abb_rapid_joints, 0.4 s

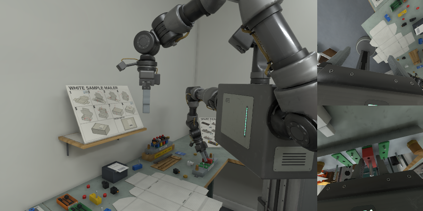R joints -45 99 -49 92 -18 25 -49, -8 -634 57, -38 31 -87, -64 -77 0, 35. L joints 155 -6 -135 96 -27 59 -159, 457 9 522, 0 0 -100, 0 -100 0, 110. Torso joints 840. Camera 467 640 605, -8 -99 -12, -100 8 3
T_ROB_R: MoveAbsJ [-45.4,99.5,-48.8,91.7,-17.7,25.4,-49.4], vmax, fine, tool0;
T_ROB_R: g_MoveTo 34.6;
T_ROB_L: MoveAbsJ [154.5,-6.3,-135.2,96.1,-26.6,58.5,-159.5], vmax, fine, tool0;
T_ROB_L: g_MoveTo 110.0;
Set_torso [839.8];

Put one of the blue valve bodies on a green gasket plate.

T_ROB_R: MoveAbsJ [-45.3,100.0,-49.2,91.6,-17.5,26.2,-49.4], vmax, fine, tool0;
T_ROB_R: g_MoveTo 31.4;
